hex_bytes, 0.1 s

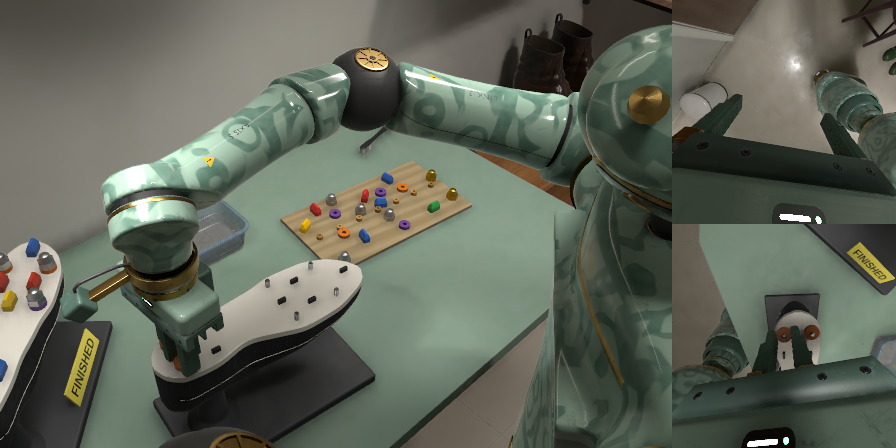R -157 603 469, 1 100 -1, -73 1 68, 20. L 42 487 -127, 0 100 0, 23 0 97, 110. Base. Camera 787, 1 66 75, 100 -2 0

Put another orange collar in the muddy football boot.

7FE7FC812800800800FFF800800800800800800000800800800
